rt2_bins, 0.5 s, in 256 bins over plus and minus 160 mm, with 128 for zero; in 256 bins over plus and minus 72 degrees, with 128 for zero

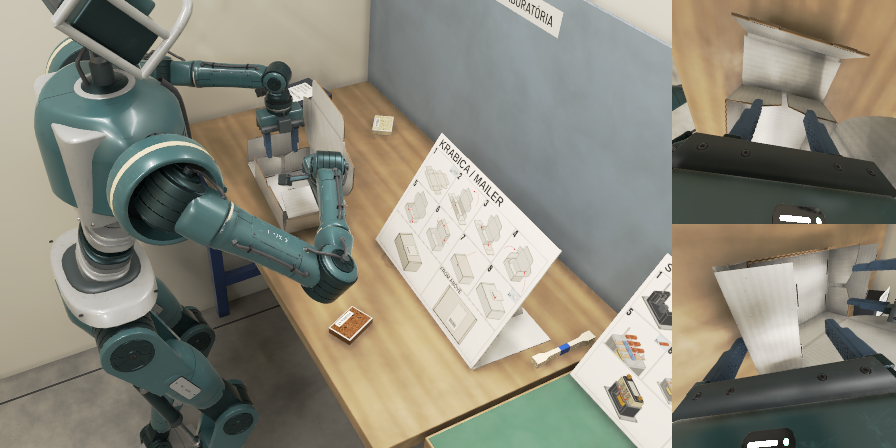R 456 40 96, 17 58 -79, 3 80 60, 109. L 476 260 78, 1 -1 -100, 99 -13 1, 59. Base. Camera -174 -1137 1136, 38 66 -65, 87 -50 1

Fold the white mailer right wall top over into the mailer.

0 127 136 135 141 122 130 4 128 128 128 128 128 128 119 128 128 128
